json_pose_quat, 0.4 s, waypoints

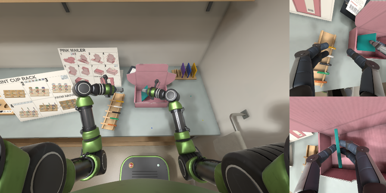R 585 -15 93, 57 34 -75, 1 -91 -41, 3, tips 0 -10 145, 12 10 147, -12 10 147. L 532 182 166, 47 -18 -86, 1 -98 21, 45, tips 0 32 145, 12 -31 146, -12 -30 146. Base. Head 0 58. Camera 102 0 800, 53 0 -85, 0 -100 0
{"right": {"position": [0.585, -0.015, 0.093], "rotation": [0.199, -0.933, 0.060, -0.294], "gripper": 0.003, "thumb": [0.000, -0.010, 0.145], "index": [0.012, 0.010, 0.147], "middle": [-0.012, 0.010, 0.147]}, "left": {"position": [0.532, 0.182, 0.166], "rotation": [0.102, 0.965, 0.030, 0.241], "gripper": 0.045, "thumb": [0.000, 0.032, 0.145], "index": [0.012, -0.031, 0.146], "middle": [-0.012, -0.030, 0.146]}, "base": [0.000, 0.000, 0.000], "head": [-0.001, 1.011]}

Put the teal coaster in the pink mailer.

{"right": {"position": [0.586, -0.017, 0.080], "rotation": [0.205, -0.931, 0.062, -0.295], "gripper": 0.000, "thumb": [0.000, 0.001, 0.141], "index": [0.012, 0.001, 0.144], "middle": [-0.012, 0.001, 0.143]}, "left": {"position": [0.533, 0.183, 0.166], "middle": [-0.012, -0.031, 0.146]}}
